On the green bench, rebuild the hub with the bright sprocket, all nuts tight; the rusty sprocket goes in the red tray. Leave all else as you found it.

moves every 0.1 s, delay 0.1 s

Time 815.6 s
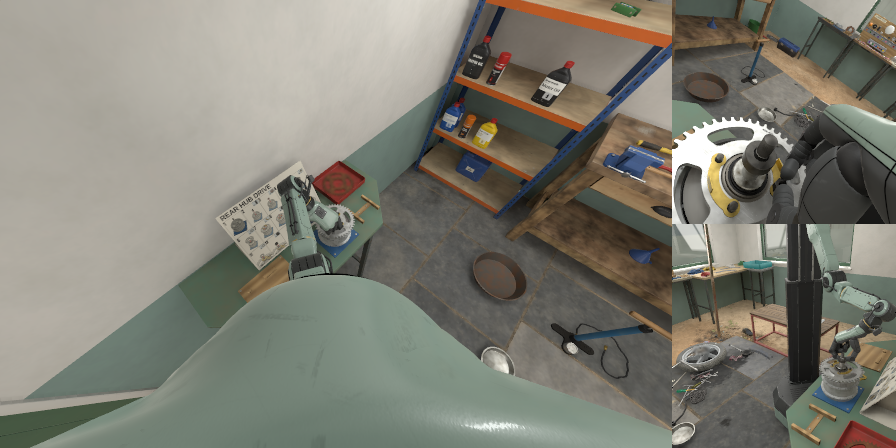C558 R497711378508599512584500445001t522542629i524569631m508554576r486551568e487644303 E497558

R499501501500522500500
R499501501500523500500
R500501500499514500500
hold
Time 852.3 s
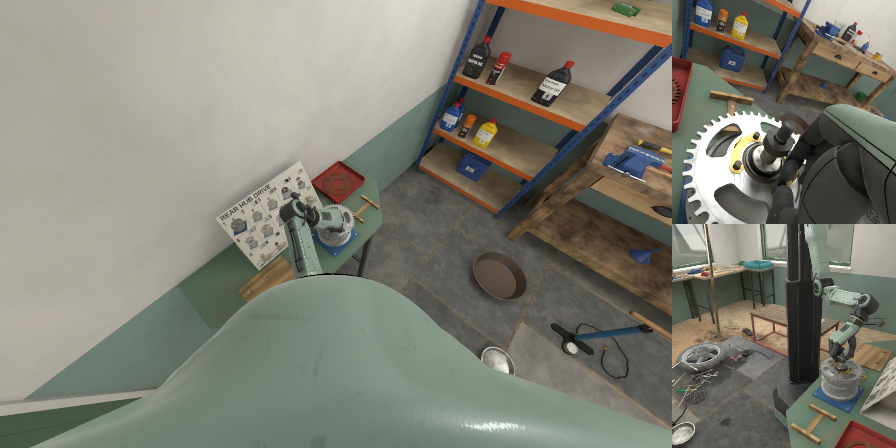C558 R498712378502599515599496514000t522540628i525568631m508552589r487548579e491656281 E497558

R496500501499539500500
R497500502499537500500m500500496r500500496
R498500502499535500500i502491496m500500496
R498500501499531501500m500500496r500500497
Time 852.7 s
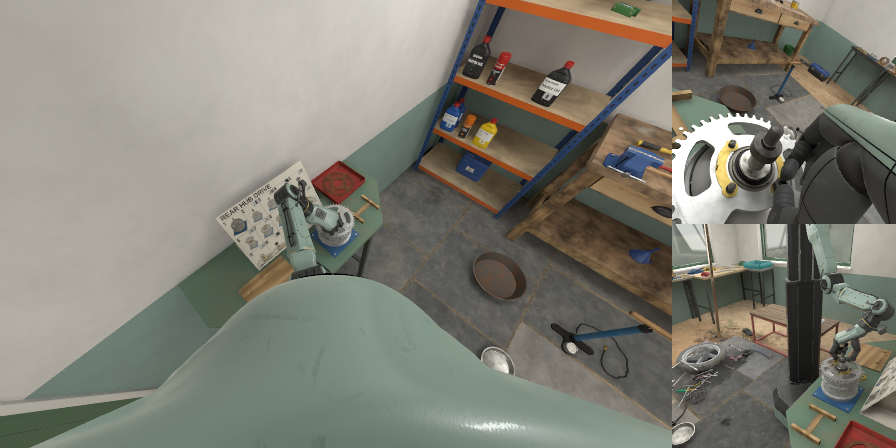C558 R497712378510599512591496458000t522542628i524569631m508551584r487548574e486644301 E497558

R499500502500527501500m500500496r500501497
R499500502500526501500
R499500502500519500500i501491495m500500497r500501497
R501500502499509500500
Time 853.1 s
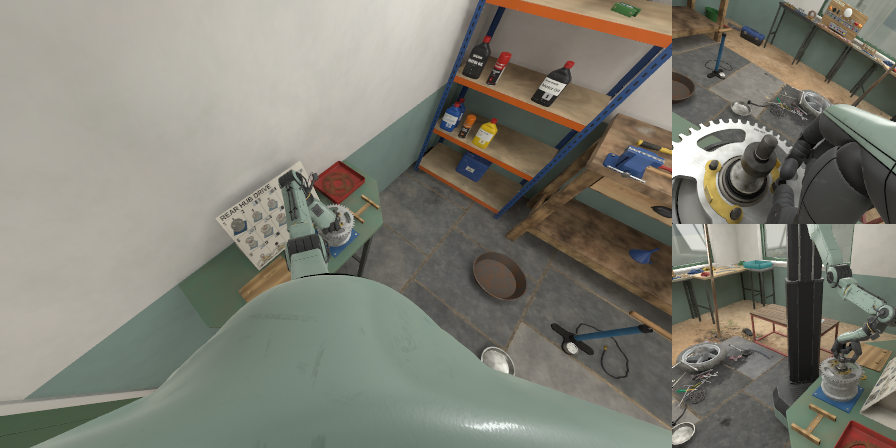C558 R497712378514599507567496425000t522542629i525569631m508552579r487549571e485633315 E497558

R501500501m500501498r500501498
R501500501500500501500
Rt502509496m500502499r499502499
Rm500502499
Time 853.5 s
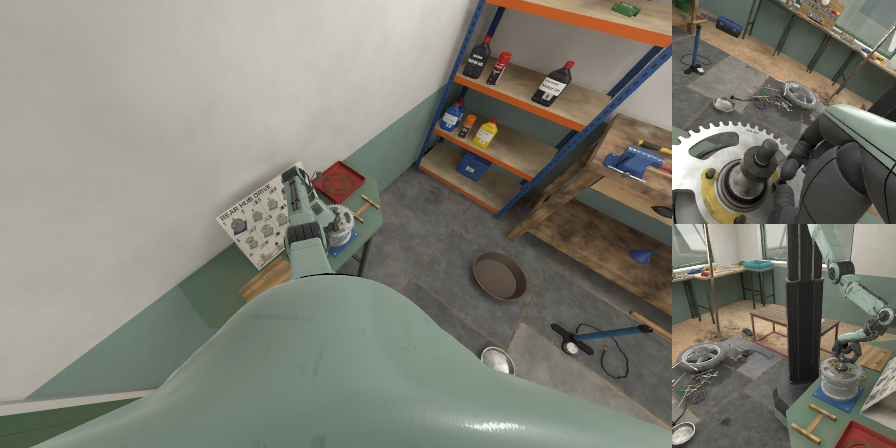C558 R497712378514599506563496423000t522542629i524569631m508552577r487550568e485631317 E497558

Rt501504498i501496498m500500499r500500499
R500498501499500499500t500499500i500500501m500499501r501499501
R500498501499494499500i500501500r501499501
R501498501500484500500t500499500
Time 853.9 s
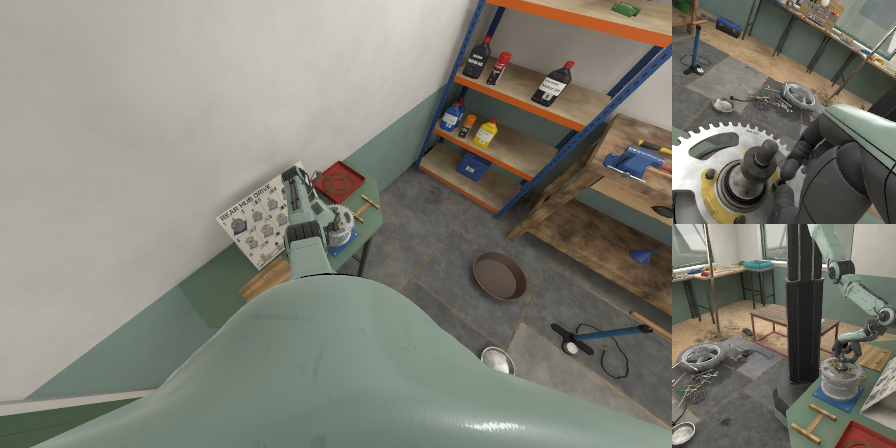C558 R497711378514599505566494425001t522541628i524570632m508553577r487550568e485632316 E497558

R501499499500478500500t500498500i500501499
R500498498500477500500t500498500i500502499
R500499498500473500500t500498500i499504500m500499505r500499504
R501501499501469499500m500500507r500499506
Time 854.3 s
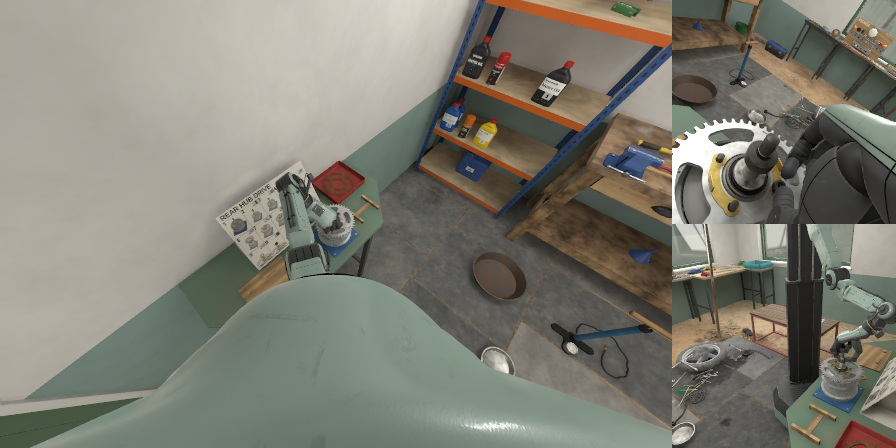C558 R497710379511599510589495454004t522539628i524572631m508552579r487550570e486644302 E497558

R502501499501468499500m500500507r500498508
R502501499500465500500t501500500m499501507r500499506
R503503499500461500500r500499504
R503504500501459500500r500500502
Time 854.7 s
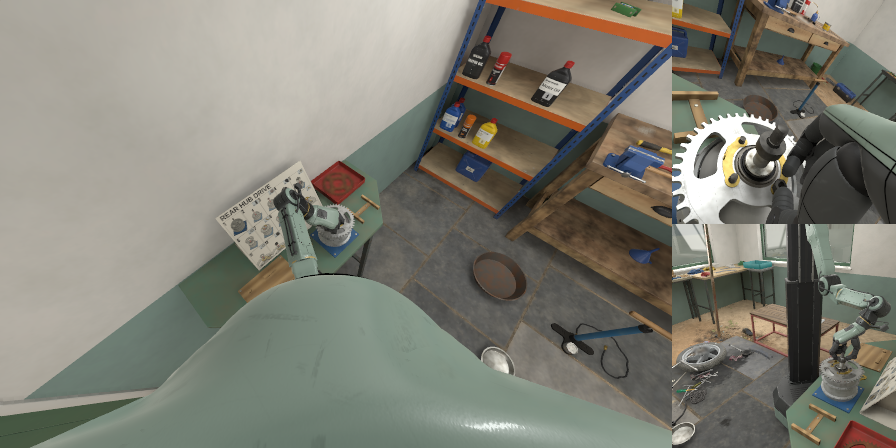C558 R497711378504599513600495507005t522539628i524574631m508552588r487548578e491656282 E497558

R502502500502471500500m500500502
Rr499500501
hold
R499502501500500500500r500500501
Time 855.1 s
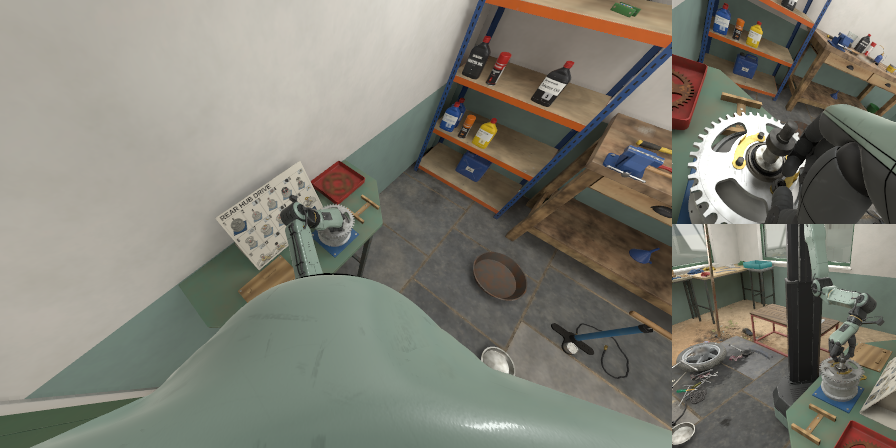C558 R498711379501599515595495532005t522539628i524574631m508552590r486548579e494659274 E497558

hold
R501500499i500498499
R501500499500501500500t500504500i501495499
R501501500500502500500i501494499
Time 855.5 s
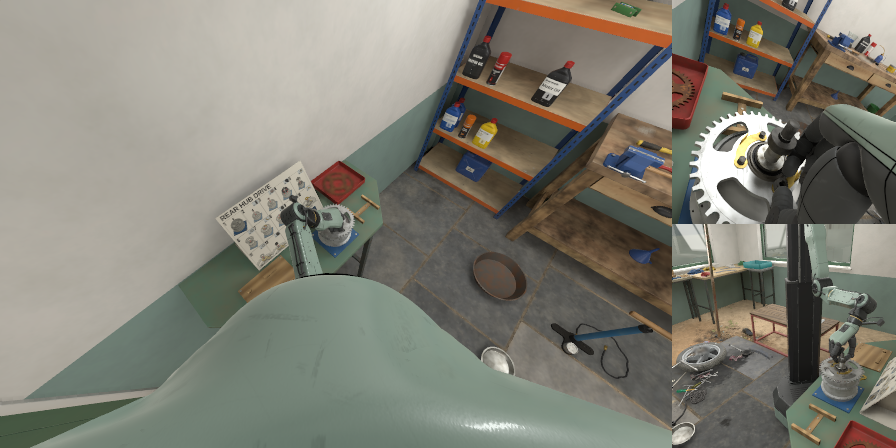C558 R498712378501599515595495531004t522540628i524572631m508552590r487548580e494659274 E497558

Rt500504500i501495500
R500500501500502500500t500498500i500495500
R500500500500507500500t500500499i500499499
R499500500500512500500t501503498i501496498m500500498r500500498
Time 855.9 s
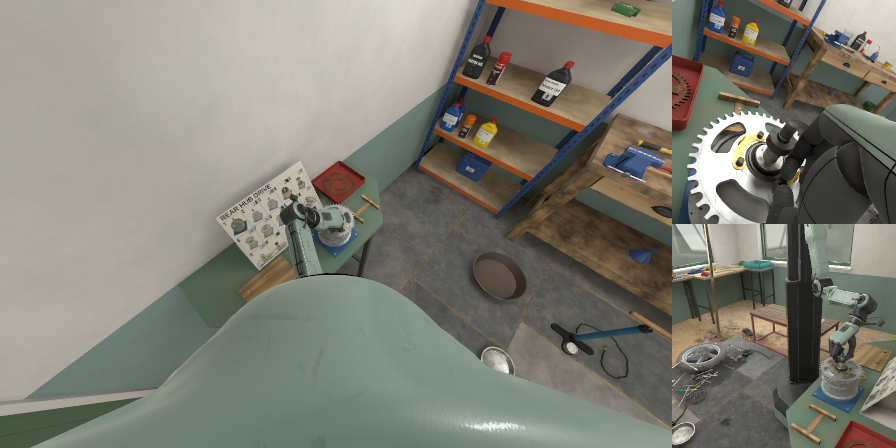C558 R498712378501599515596495526001t522540628i524568631m508552590r487548580e493659275 E497558

R498501500500523500500t501507497i501494496m500500496r500500496
R496500501500535500500t501508497i501493496
R496500501499539500500t501509497i501492496m500500496r500500496
R497500501499536500500m500500496r500500497
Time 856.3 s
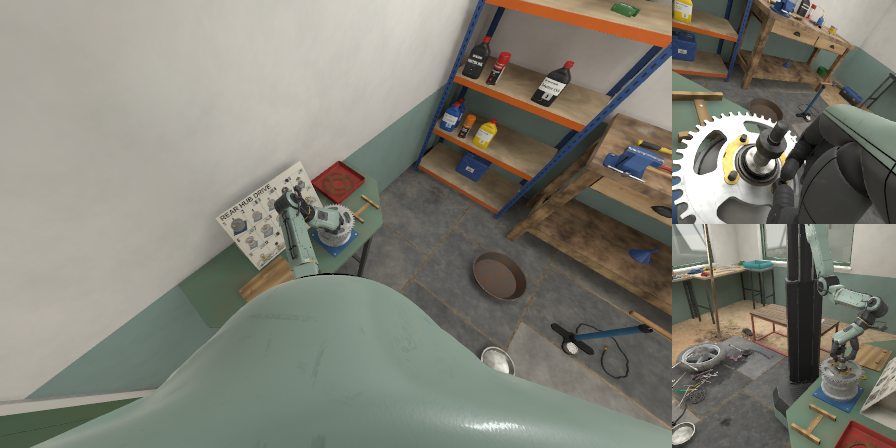C558 R497712378508599514598495480000t522542628i524569631m508552585r487548576e488651291 E497558

R498500501499534500500m500500496r500500497
R498500501499530500500i502491495m500500496r500500497
R499500501499525500500
R499501502500523501500m500500496r500501497
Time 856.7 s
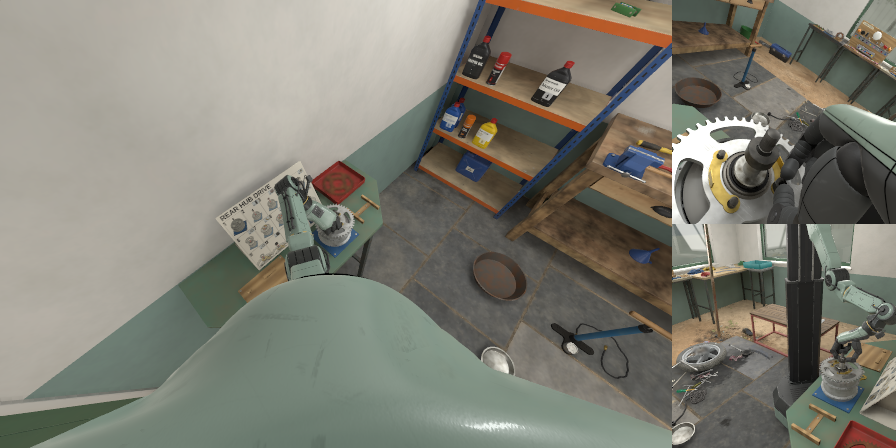C558 R497712378514599508579494439000t522542628i525569631m508553580r487548572e485639308 E497558

R499501502500522501500
R500500502499516501500
Rm500501498r500501498
R501500501500501500500
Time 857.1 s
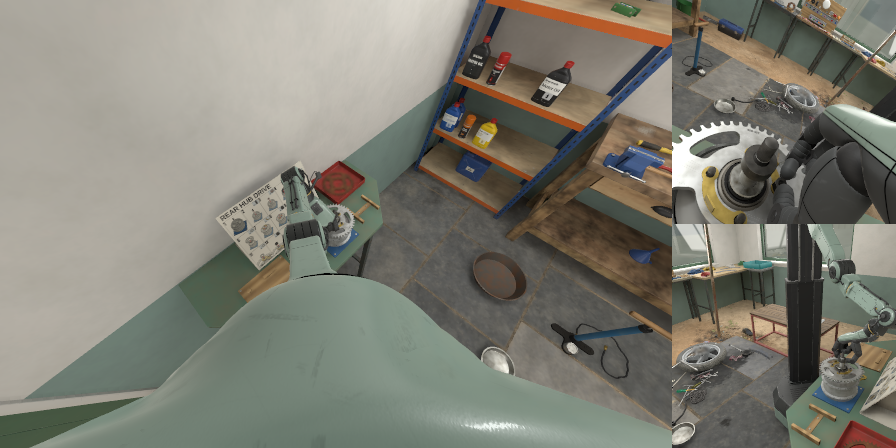C558 R496712378515599504563494423000t522542628i525569631m508553577r487550569e484630318 E497558

hold
Ri501491496r499501499
R501499501499500500500t501503498i501496498r500501500
R500498501t500499500i501500500r500500501
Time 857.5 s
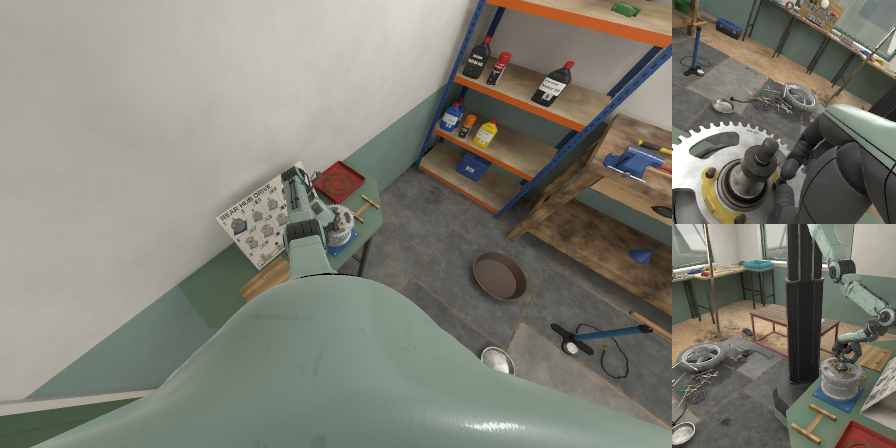C558 R497712378515599504563494423000t522542629i524569631m508554576r486551568e484629318 E497558

R500498501499494499500i500501500
R501498500500485500500i500501500r500499500
R500499499500481500500t500498500i500501499
R500499498500480500500t500497500i500503499m500500502r500499501
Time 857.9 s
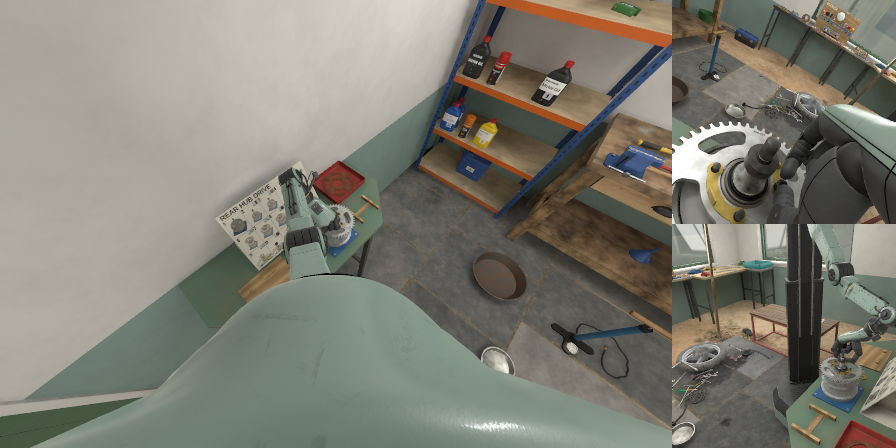C558 R497711378514599506576493436002t522541628i525570631m508554576r487550568e484636311 E497558

R500499498500477500500t500498500m500499507r500499506
R501501499500472499500i499502500m500498509r500499507
R502501499501469499500i499501500m500499509r500499507
R502501499501467500500t501500500m500500506r500500505
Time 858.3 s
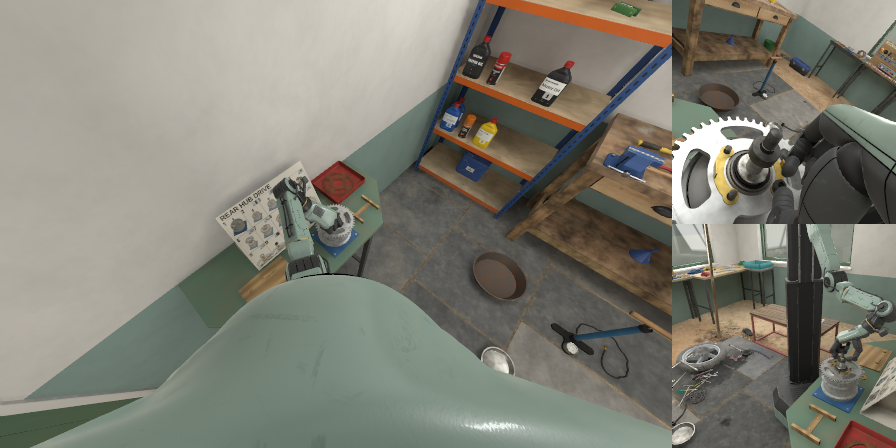C558 R497711378511599511596493471005t522539628i524573630m508552585r487548576e486649295 E497558

R503502499501464500500m500500503r500500504
R503503500501459500500m500501502
R502503499501464500500
R501502499501481499500
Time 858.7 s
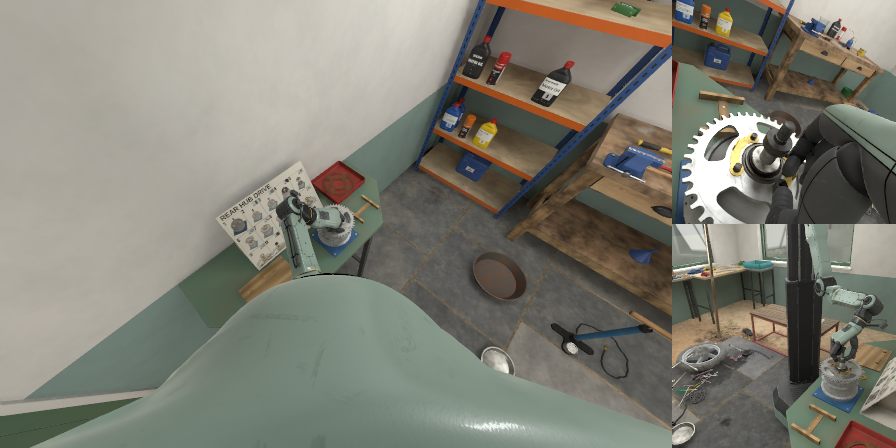C558 R498711378503599515596493527005t522539628i524574631m508552589r487548579e493658275 E497558

Rm500500501
hold
hold
R501500500
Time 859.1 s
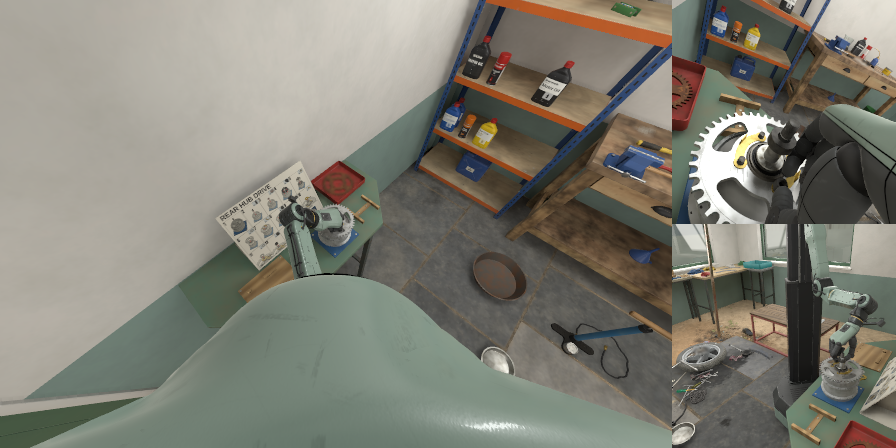C558 R498712378503599516595492531005t522539628i524574631m508552590r487548579e494659273 E497558

Rt500501500i500499500
Rt500504500i501496500
R499501500500501501500t500504500i501495500
Rt500504500i501495500
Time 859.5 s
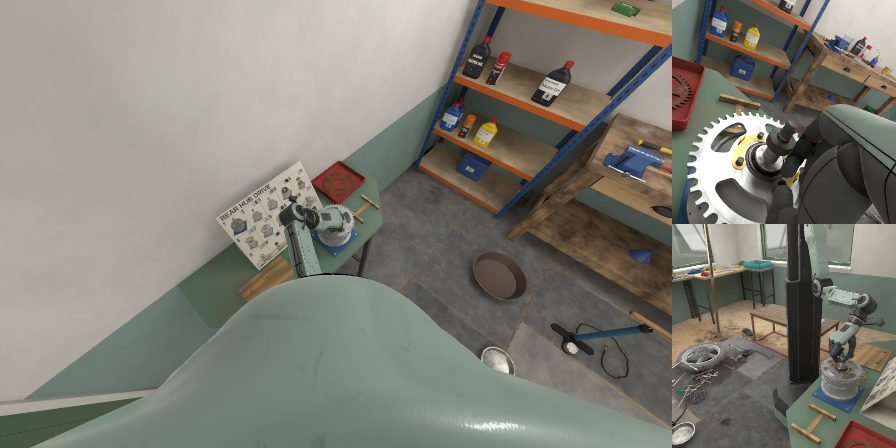C558 R498712378502599516595493530001t522542628i525570631m508552590r487548579e494659274 E497558

R500500501500502500500t500498500i500495500
R500500500500507500500t500501499i500498499m500500499
R499500500500512500500t500503498i500497498m500500497r500500498
R498501500499523500500t501505498i501496497m500500496r500500496
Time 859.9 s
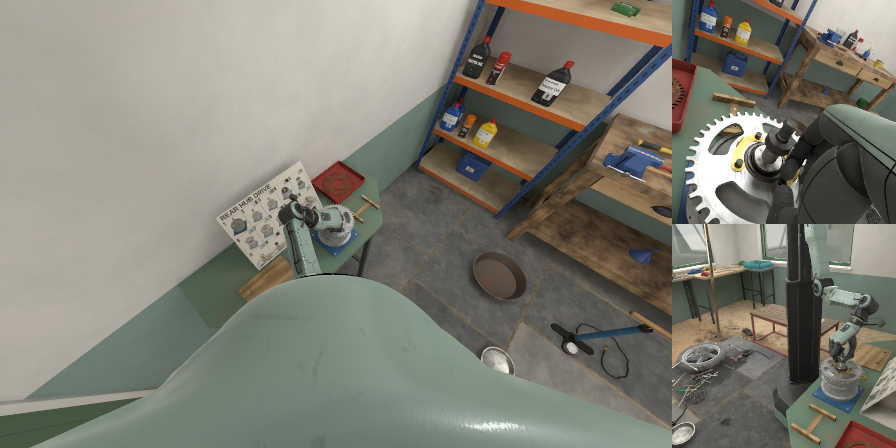C558 R497712378504599516598493520000t522541628i524569631m508552588r487549579e492658277 E497558

R497501501499534500500t501505498i501495497m500500496
R497500501500537500500t501506498i501494497m500500496r500500496
R497500501500535500500i501493497m500500496r500500497
R498500502499533500500t501506498m500500496r500500497
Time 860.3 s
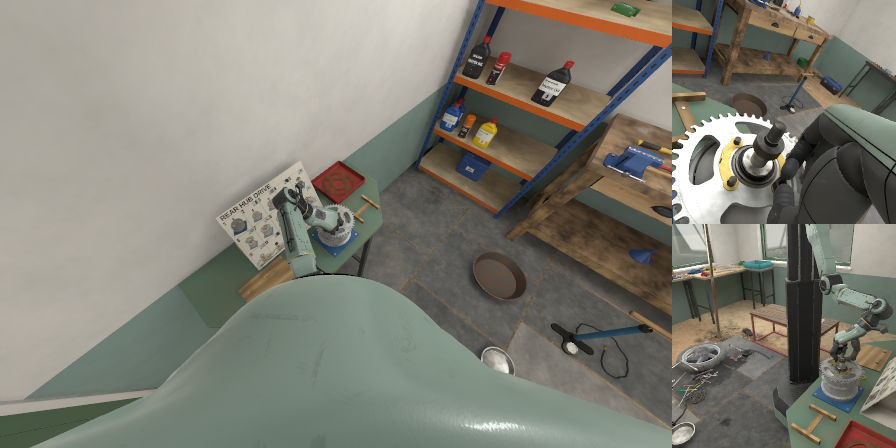C558 R497712378511599512595493469000t522542628i524569631m508553583r487549574e486649295 E497558

R498500502499528500500t501507497i501492496m500500496r500501497
R499500502499523500500
R499500502499520501500t502508496i502490495m500501497r500501498
R499500502500520501500r500501498
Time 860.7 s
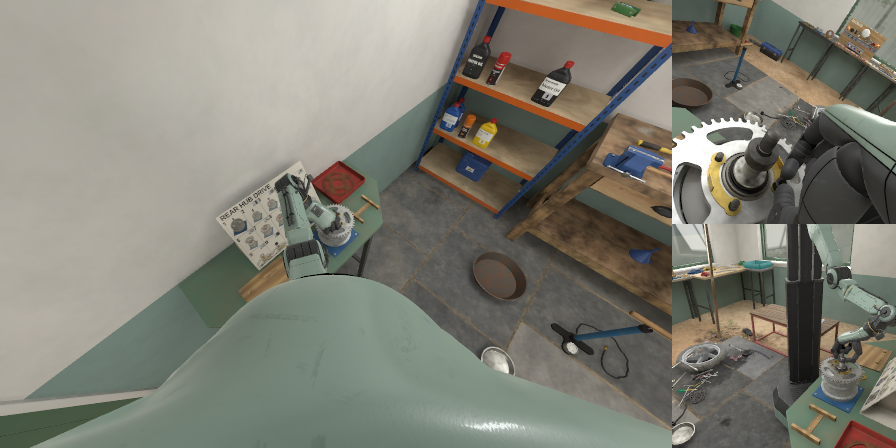C558 R497712378515599507577493436000t522542628i524569631m508553579r487550571e484637311 E497558

R499500502500519500500
R500500501500513500500m500501498r500501498
hold
hold
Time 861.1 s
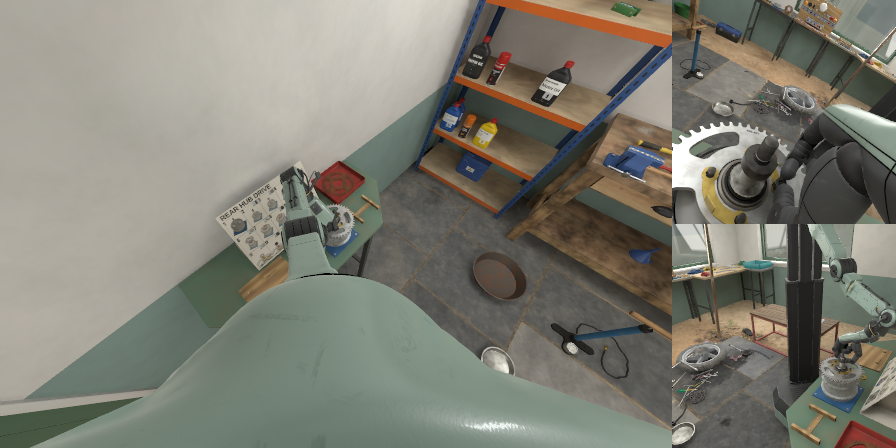C558 R496712378516599504563493423001t522542628i524569631m508554576r487551568e484628319 E497558

R501499501499500500500t501507497i501492496r500501499
R501498501499499500500t501503499i501497499
R501498501499492500500t500500499i500501500r500500501
R501498500500485500500t500499500r500499501
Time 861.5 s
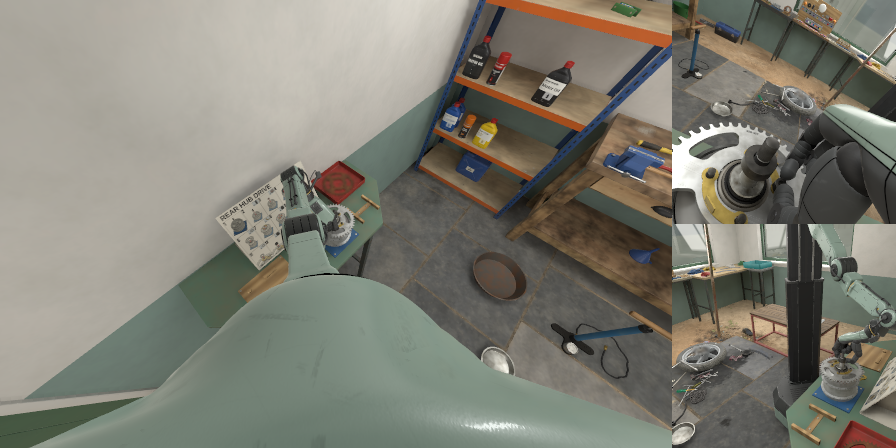C558 R497711378516599503567492426001t522542628i524570632m508554576r487552568e484629318 E497558

R501498499500483500500t500498500i500501499
R500499498500482500500i500501499
R500500499500481500500t500497500i499504499m500499506r500498505
R501501499500476499500t500499500m500498509r500498507
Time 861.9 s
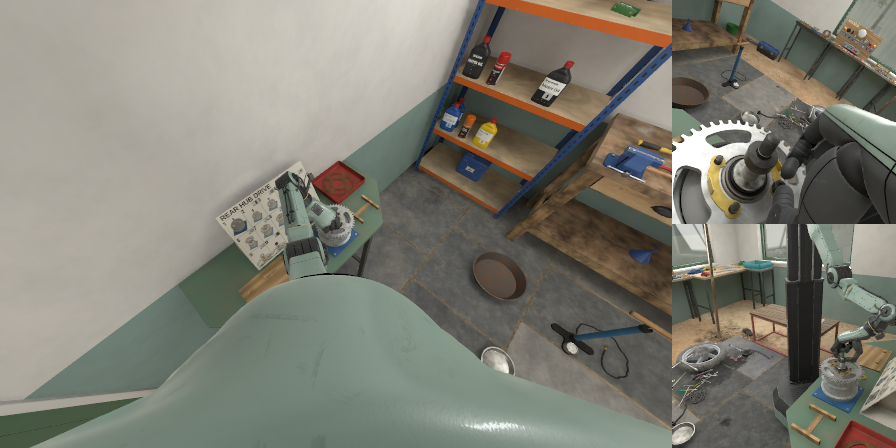C558 R497711378514599507585492447004t522540628i524572630m508554577r487550570e484641306 E497558

R502500499501472499500i500502500m500498509r500498508
R501500498501470500500m500500507r500500506
R501501498501467500500m500500503r500500504
R502504499501462500500m500500503
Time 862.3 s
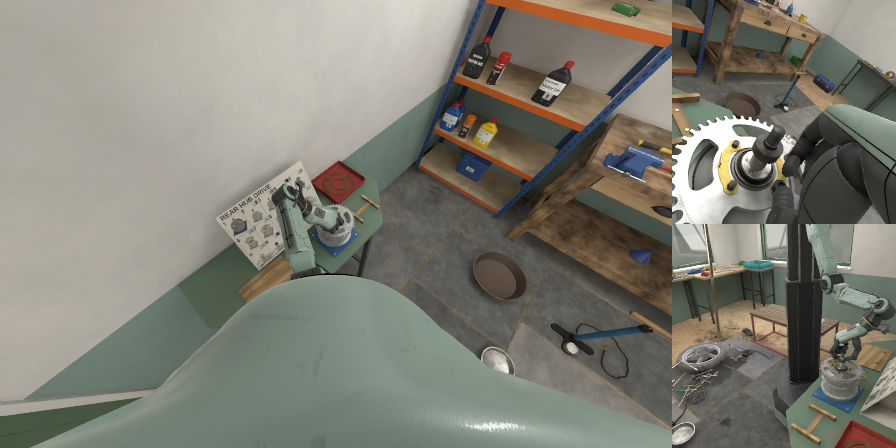C558 R497711378509599513599492491004t522540628i524574630m508552587r487549579e488653288 E497558

R503505500500459500500
R502502500501471499500
hold
R500501501501498500500
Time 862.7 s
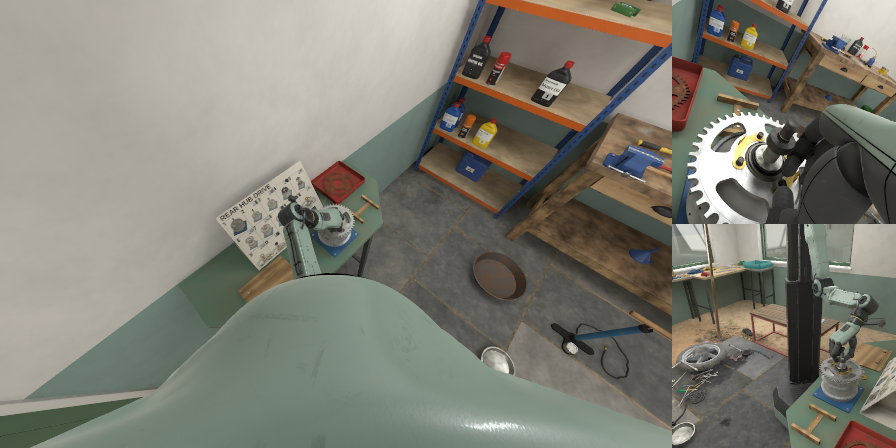C558 R497711379504599516595491531004t522540628i524574630m508552589r487549579e493659274 E497558

hold
hold
R500500499500501500500i500499500
R500500499500502500500t500504500i500496500
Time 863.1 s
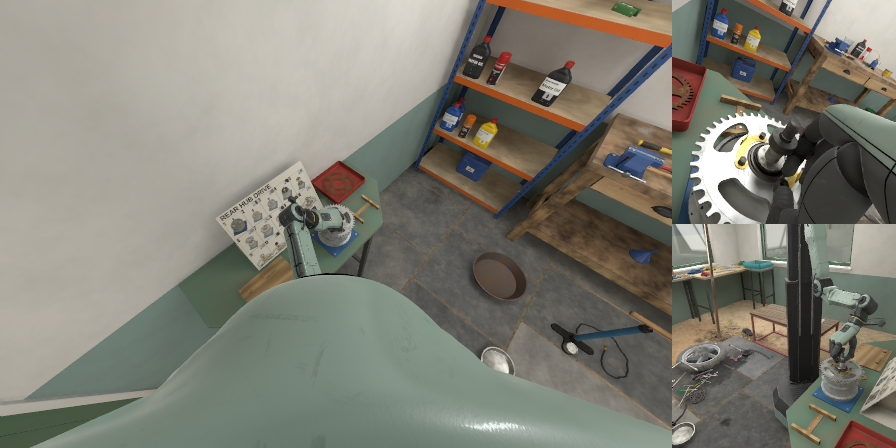C558 R498712378504599516595491531004t522540628i524574630m508552589r487548579e494659273 E497558

R500500500500502501500i500495500
R500500500500503500500t500504500i500495500
R500500500500507500500t501498500i501495500
R500501500500514500500t501500499i501498499
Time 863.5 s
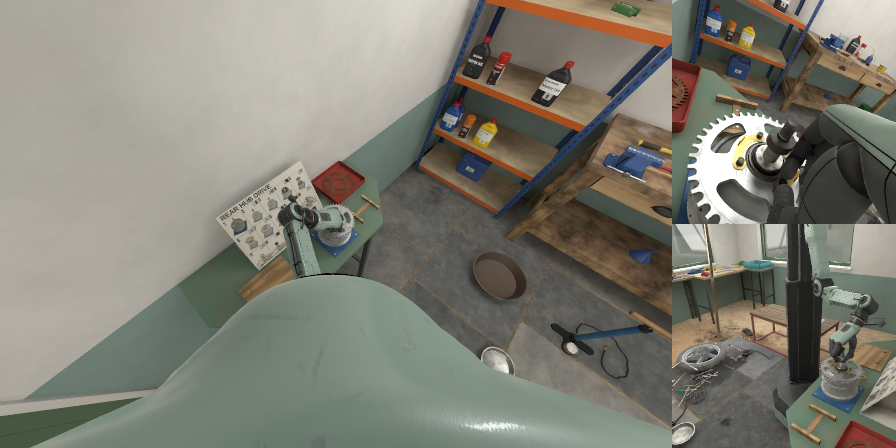C558 R498712378504599516596492525000t522542629i524569631m508552589r487548579e493658275 E497558

R499501501500525500500t501504498i501496497m500500498r500500498
R497501501499535500500t501508497i501493496m500500496r500500496
R496500501499537500500t501509497i501492496
R497500502499534500500t501509496m500500496r500500497
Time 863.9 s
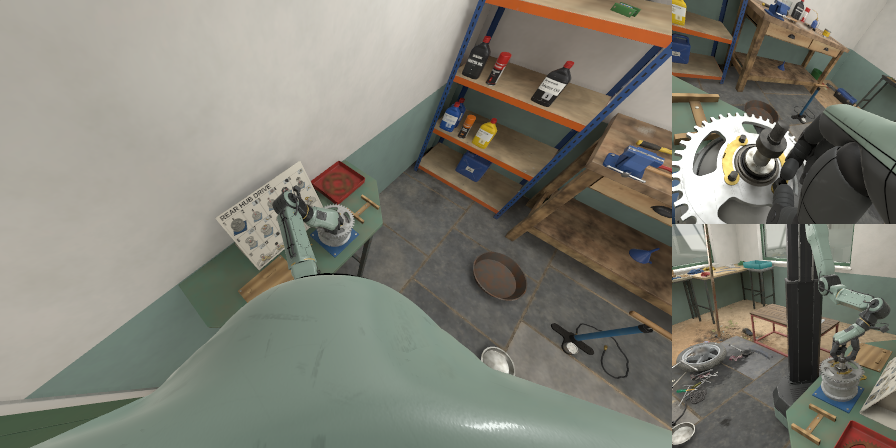C558 R497712378511599513597492479000t522542628i524569631m508552586r487549576e487651292 E497558

R498500502499532500500m500500496r500500497
R498500501500527500500m500500496r500500497
R499500502500521501500i502491495m500500496r500501497
R499500502499517501500m500500496r500501497
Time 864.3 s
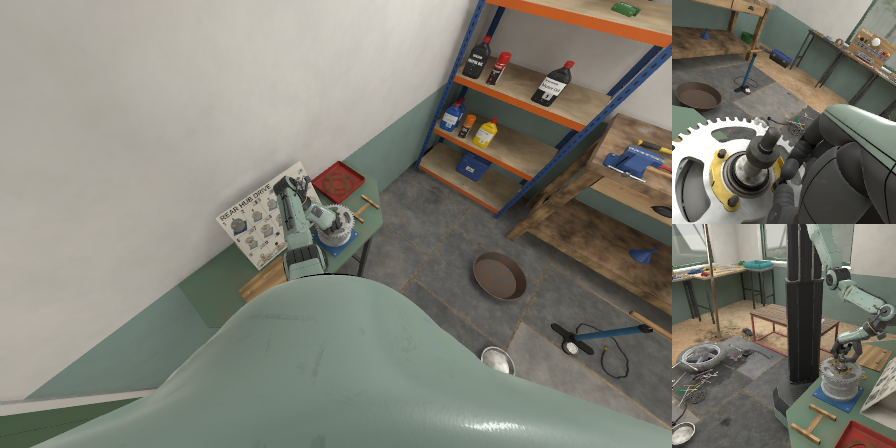C558 R497712378515599507581492442000t522542628i524569631m508552581r487549572e484639308 E497558

R499500502499516501500
R499501502500517501500m500501497r500501497
R499500502500515500500
R500500501500508500500
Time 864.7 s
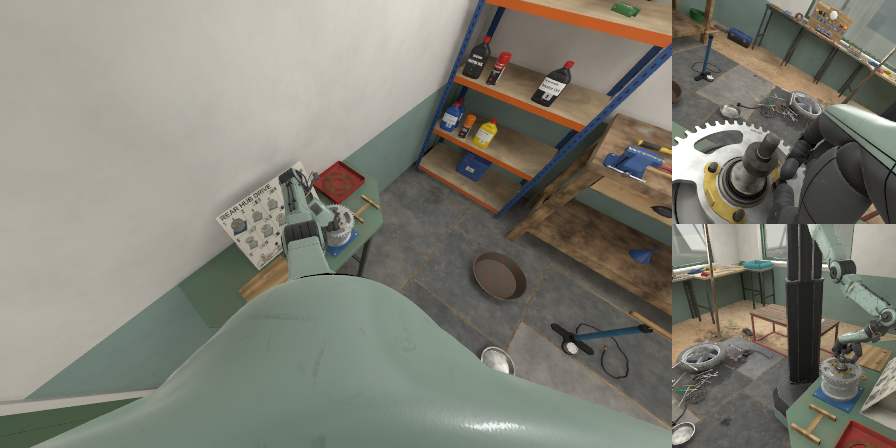C558 R496712378517599503565491424000t522542628i525569631m508553577r487550569e483627320 E497558

Rm500501499r500501499
hold
hold
R501499501t501505498i501494497
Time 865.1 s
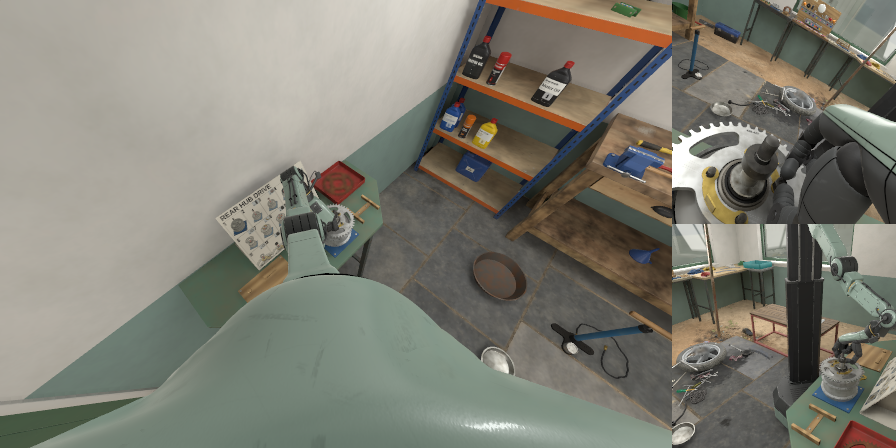C558 R496712378516599503563492423000t522542628i525569631m508554576r487551568e483627321 E497558

R501498501500499500500t500501499i500498499
R501498501500493500500t500499500i500501500
R501498500500486500500
R500498499500483500500t500498500i500501499
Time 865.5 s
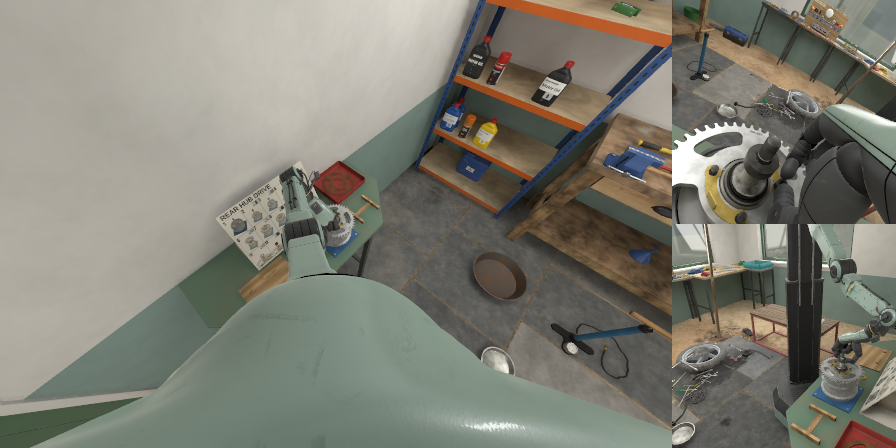C558 R497711379516599505571492430001t522542628i525570631m508554576r487551568e484632315 E497558

R500499498500482500500t500497500i500503500m500499503r500499503
R501500498500480500500t500498500i499503500m500498508r500499506
R502500499500476500500m500498509r500497508
R502501499500472499500m500499508r500498507
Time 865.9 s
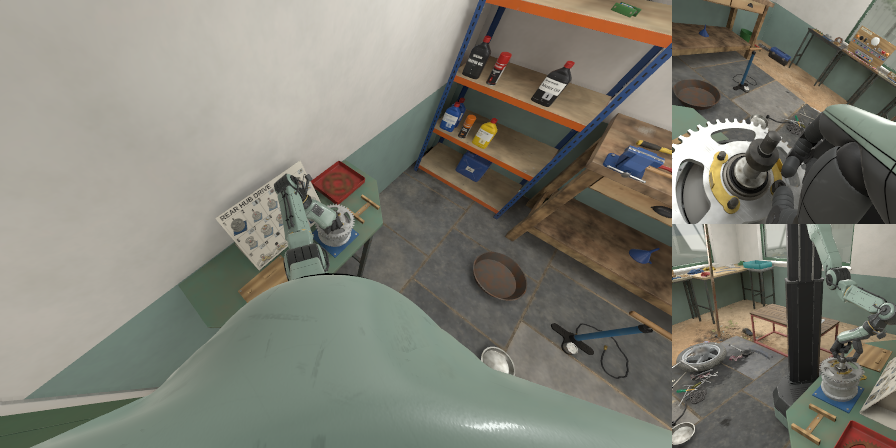C558 R497711378513599509590492456004t522539628i524573631m508552583r487549574e485644302 E497558

R501501499501470499500m500501506r500499505
R501502499501467500500m500500503r500500503
R502503499501462500500m500501502r500500502
R502504499501459500500
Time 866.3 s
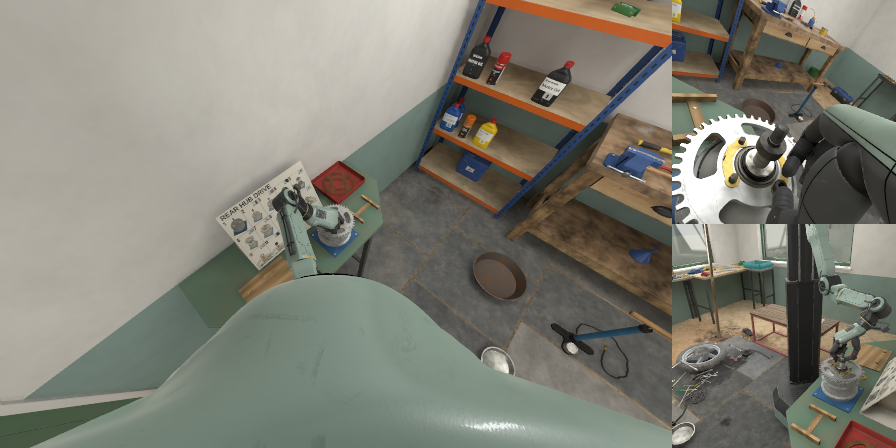C558 R497711378507599514600492506005t522539628i524573631m508552588r487548579e490655282 E497558

R502502500501471500500
hold
hold
hold
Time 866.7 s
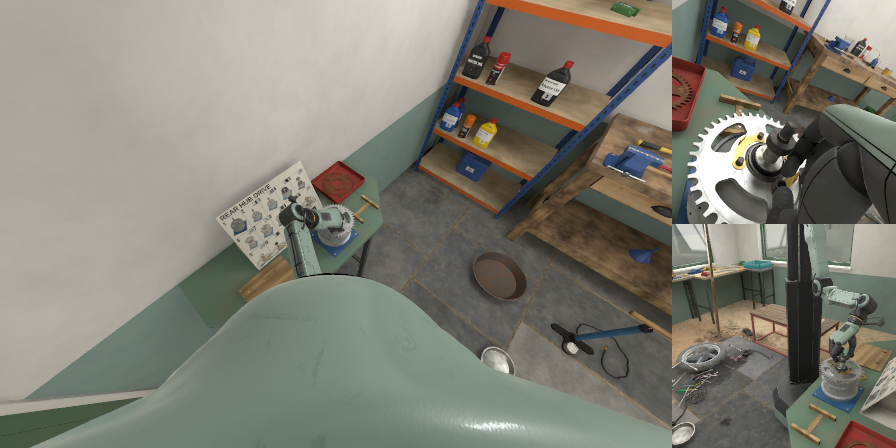C558 R497712379503599516595492531005t522539628i524573631m508553589r487548579e493659274 E497558

R499501500500500500500
R501500499
Rt500502500i500497499
R500500500500501500500t501505501i501495500
